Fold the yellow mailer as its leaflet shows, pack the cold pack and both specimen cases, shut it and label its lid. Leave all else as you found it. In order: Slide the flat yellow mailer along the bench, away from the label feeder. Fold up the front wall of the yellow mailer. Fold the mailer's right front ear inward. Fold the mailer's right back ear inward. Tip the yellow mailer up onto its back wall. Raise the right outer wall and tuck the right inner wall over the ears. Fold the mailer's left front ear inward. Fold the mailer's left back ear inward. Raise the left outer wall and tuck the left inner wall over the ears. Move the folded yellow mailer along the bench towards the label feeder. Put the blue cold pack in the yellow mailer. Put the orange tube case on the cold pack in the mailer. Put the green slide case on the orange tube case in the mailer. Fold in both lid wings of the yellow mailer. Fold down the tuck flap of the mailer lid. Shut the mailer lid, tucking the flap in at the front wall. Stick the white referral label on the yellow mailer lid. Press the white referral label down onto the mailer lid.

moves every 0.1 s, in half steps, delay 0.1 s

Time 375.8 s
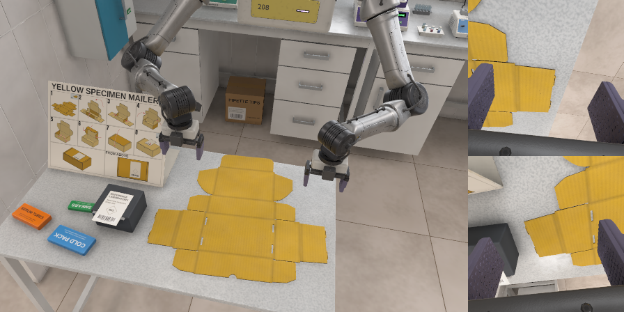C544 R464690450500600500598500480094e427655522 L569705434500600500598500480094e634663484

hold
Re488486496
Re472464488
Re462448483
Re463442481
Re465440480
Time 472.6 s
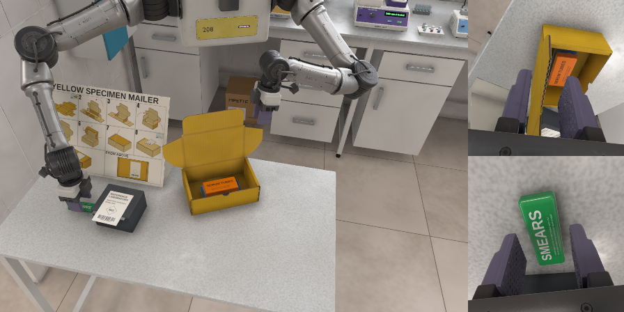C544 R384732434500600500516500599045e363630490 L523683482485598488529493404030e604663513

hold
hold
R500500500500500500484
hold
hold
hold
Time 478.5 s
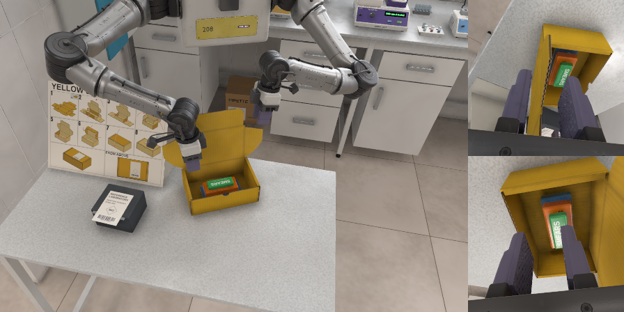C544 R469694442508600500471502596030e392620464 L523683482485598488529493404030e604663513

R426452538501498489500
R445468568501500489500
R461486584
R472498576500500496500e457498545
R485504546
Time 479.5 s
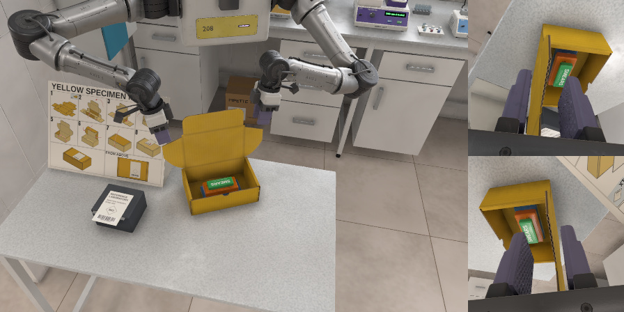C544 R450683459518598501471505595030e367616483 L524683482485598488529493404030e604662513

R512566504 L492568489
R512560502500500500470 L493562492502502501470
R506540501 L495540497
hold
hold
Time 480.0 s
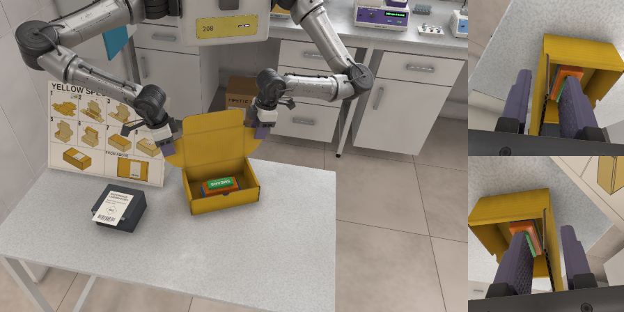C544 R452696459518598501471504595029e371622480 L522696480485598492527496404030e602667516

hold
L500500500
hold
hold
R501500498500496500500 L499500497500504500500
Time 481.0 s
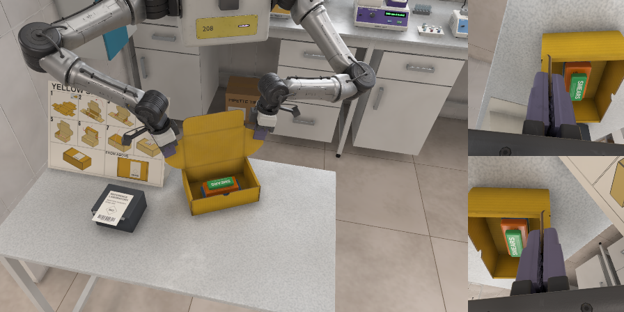C544 R454696456515598508447501585002e375621476 L523696476483599499501499400002e603664513

R520502479506440501500e542498467 L494502472505560503500
R522502480508438502500 L492504471507560504500
R524504479511438501500 L491504470509560505500
R525506482512440499500 L489506469511560505500
R526506484513440497500 L487506473510560507500
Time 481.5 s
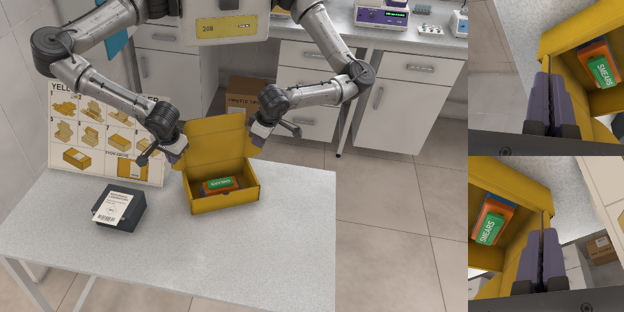C544 R458697450506597522411496545002e386620468 L521697469483597515449504414002e598659506

R527506487513440497500 L485506477509558509500
R528506490512442495500e555504472 L482506477509558509500
R529508492513442493500 L481508479510558512500
R526508493514444494500 L481508481509556514500
R527512491521450495500 L483512480517550515500
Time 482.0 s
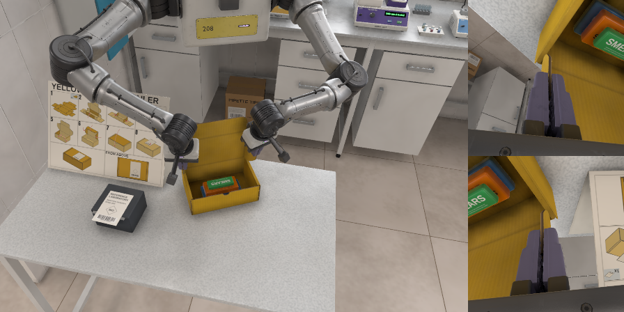C544 R465698447494594533400497493002e399622461 L518698463487594531412504452002e589656498

R523518490530458498500 L487518477525542517500
R517528480543476504500 L495528475540524518500
R512534477547492509500 L501534476546508515500
R506524483534500508500 L504524484534500508500
L502510496514498503500
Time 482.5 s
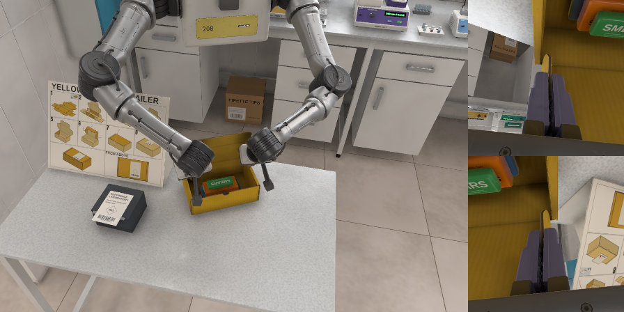C544 R470704443481580558407504464002e417632457 L516704457485580558402496480002e574657493

L499502502
R502502501
L500500500500500500514
hold
hold
hold
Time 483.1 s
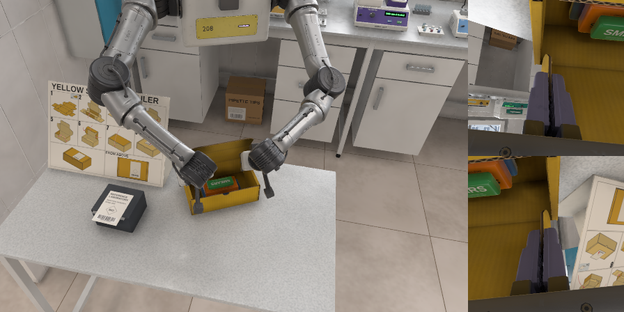C544 R470705442480576562407504465002e420634457 L516705456483576562402495480004e571657492

hold
hold
L501498498
L505478482e498470483
L510458467502496501514e496452473
L516448470512480506500e511454479
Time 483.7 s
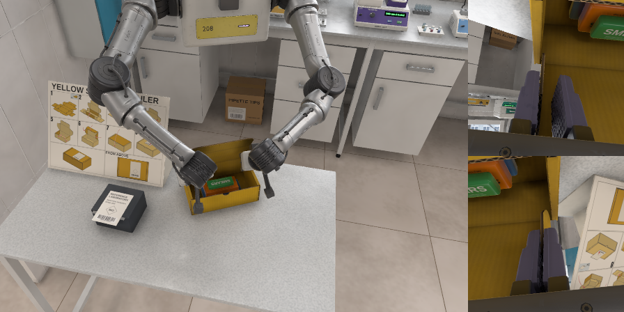C544 R470705443480576562406504465002e420634457 L516704455483576563402496479016e571655491

L517454489524462510500e531482500
L520462506533448515500e551510519
L520468515536442518500e563530535
L520472517537440519500e571538546
L519472516538440517500e572540553
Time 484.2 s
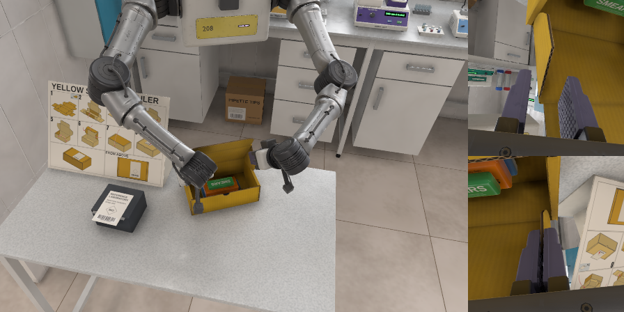C544 R470705442480576562406504465002e420634457 L520692452454560566416494447030e580652493

L516472513538440517500
L514474512537440519500
L507476508537438519500
L502476505537438519500
L495476502537440519500
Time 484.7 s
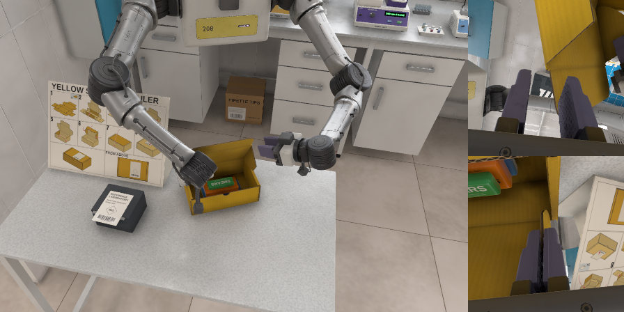C544 R470705442480576562406504465002e420634457 L524685455415529544456508411030e598663508

L492478498537440519500
L490480497537440519500
L491482495537440519500
L493482496537438519500e532520568
L491482495534442517500
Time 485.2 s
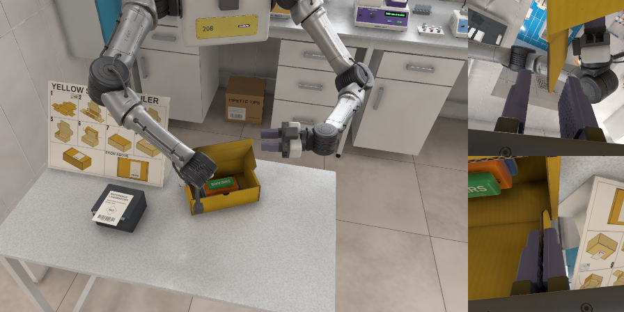C544 R470705442480576562406504465002e420634457 L522680455400506499503536407030e607673527

L477490493521464511500
L459496488509486505500
L447498484
R500500500500500500514 L452500484498500499470
L469502491
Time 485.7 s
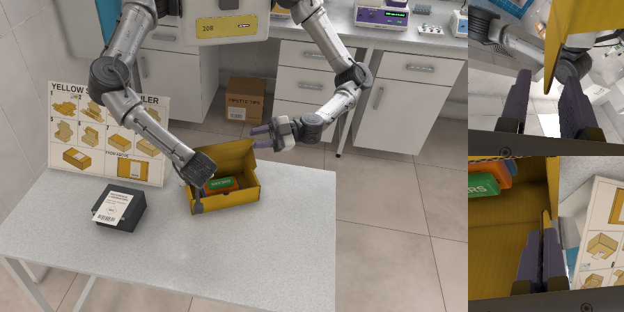C544 R470705442480576562406504465002e420634457 L515677452404500472524552418030e607675531

L488500496
L500500500
hold
hold
hold
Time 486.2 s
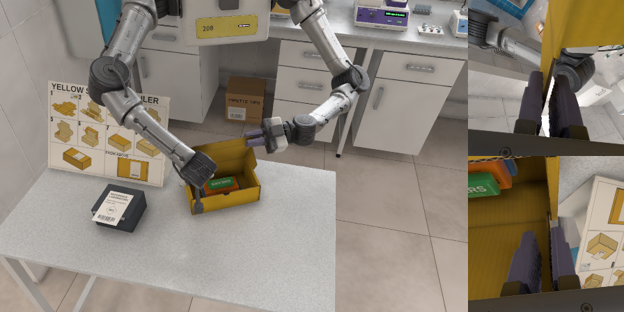C544 R470705443480576562406504465016e420634457 L510677451404500472524551417006e605676529

hold
R502496496
R507474479
R508450459497504501500e514470491
R487446455488526505500e479458496
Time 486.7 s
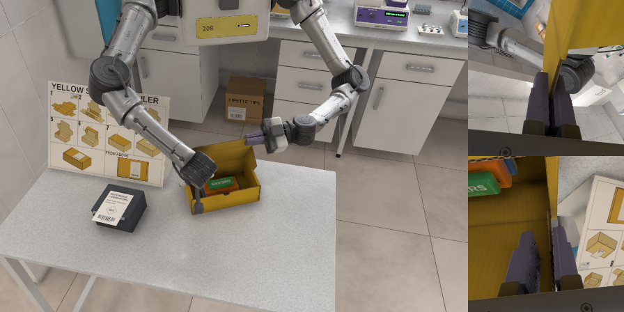C544 R471703441480576562406504465016e421633456 L510677451404500472524551417002e605676529

R460458464480548512500e441458506 L501504498504500500500
R447466480476560517500e418462514 L502512488528500507500
R456468489474562516500e418460519 L506522476552500513500
R476464499472564515500 L507530470565500518500
R489462508472566515500 L506534471570498518500e481504488
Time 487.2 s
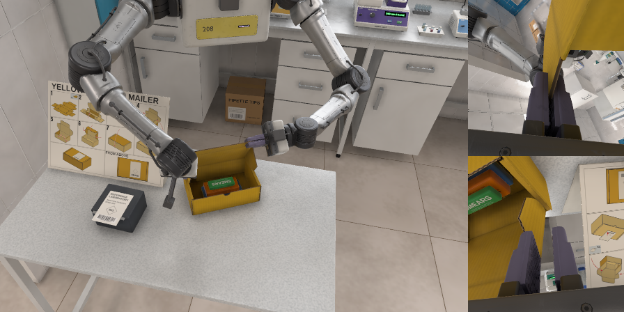C544 R463692433495585553400492504016e408622458 L511679449404500473521566428002e605675527

R499460515473564518500 L505536478571498519500e476512494
R501460516473564518500 L504536479571500519500e479512493
R507462517474564516500 L505538482570500518500e478514495
R519468519474564516540 L503538486570500518500e479514496
R553488523477558515540 L503540490569500520500e478514500
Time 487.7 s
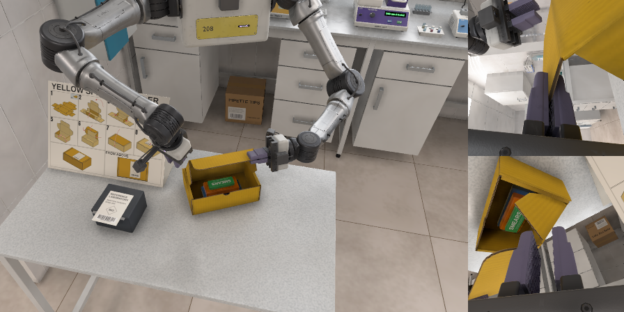C544 R462682436506596529421487560016e394611463 L513688442404500472506598479002e599678525

R587510527480552512540 L501540494569500520500e480514499
R608524526484542510540 L501538498568500517500e480514503
R614532527484536510540 L500538500568500517500e484514505
R616534528485534508540 L500536504568500517500e486514506
R610536527487532507500 L499532506563500517500e489512508
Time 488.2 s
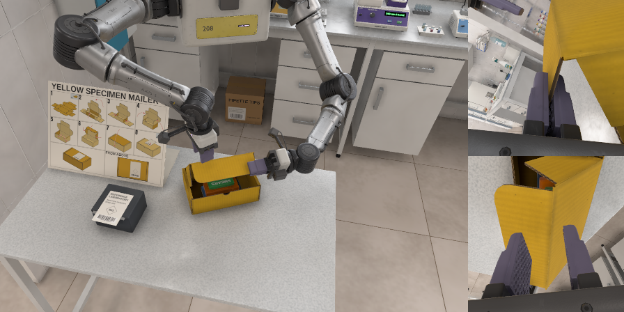C544 R483684443504600508454494589039e409607457 L513697441404500472489592538002e594682525

R579546521490524506500 L499520506542498510500e495508506
R550556512494516504500
R521562504
R506558501
R498536499 L501502498503500499500
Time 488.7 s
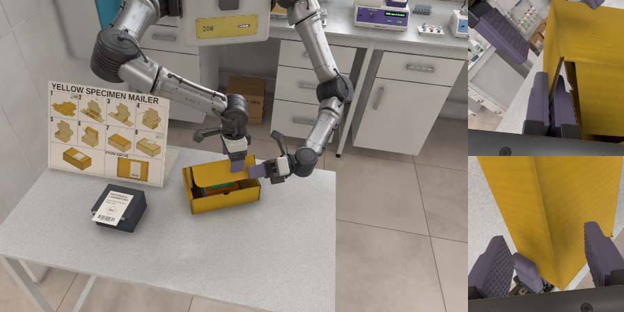C544 R502697447500600500472500596070e429614453 L513702442404500472481575563002e592684527

R497514501
L498498499
R498504499
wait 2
L499498502500500500512
hold
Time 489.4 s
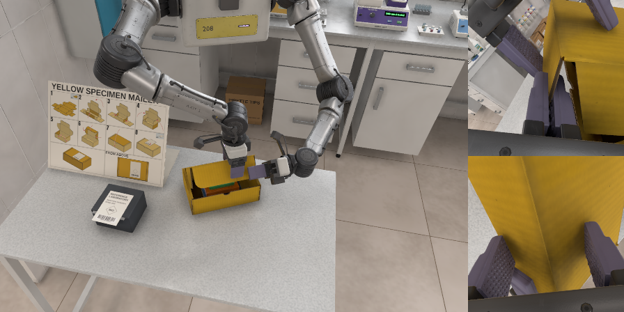C544 R502701447500600501472499596070e430617453 L513702442404500472481575563002e592684527

hold
hold
L500502500503500499500
L500502500
L520502508501502498500
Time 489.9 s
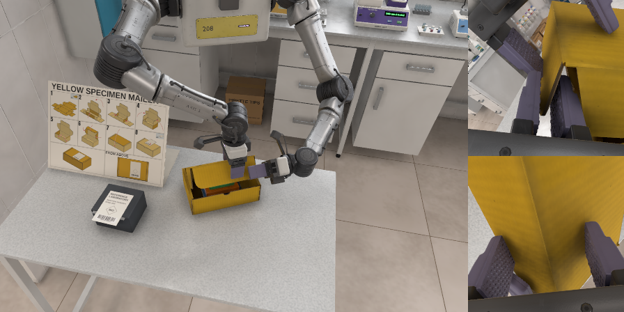C544 R502701447500600500472500596071e430617453 L513702442404500472481575563014e592684527

L559500521499502497500
L572502539489510487486
L548506556472526472500
L513506563458538460500e549458496
L497508566454542454500
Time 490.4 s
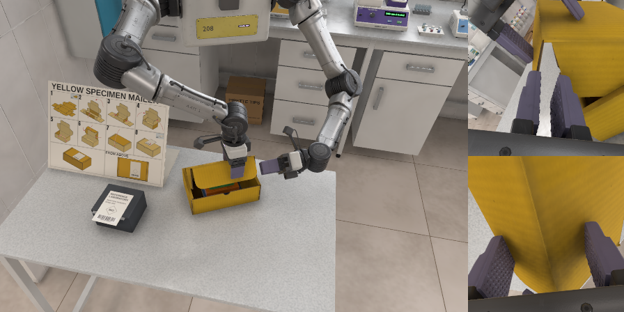C544 R502701447500600500472500596071e430617453 L524702449402508480494582557014e602680531

L496508565452542453500
R497502501 L494508564452542453500
L495508563454542454500
L496508561454542454500
L497508559454542454500
